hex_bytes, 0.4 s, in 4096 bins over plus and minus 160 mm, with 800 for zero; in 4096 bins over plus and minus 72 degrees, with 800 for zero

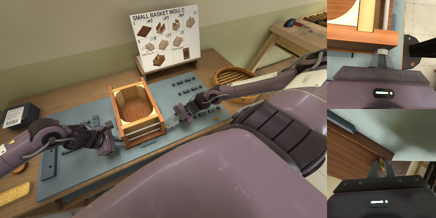R 21 568 286, -80 48 -35, 58 50 -64, 20. L -194 569 191, 45 87 20, 40 0 -92, 16. Base. Head -35 56. Camera 639, 0 83 56, 100 0 0

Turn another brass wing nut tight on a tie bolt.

7F07FA84080B7E2878D1F800800800800800800FFF800800800800800
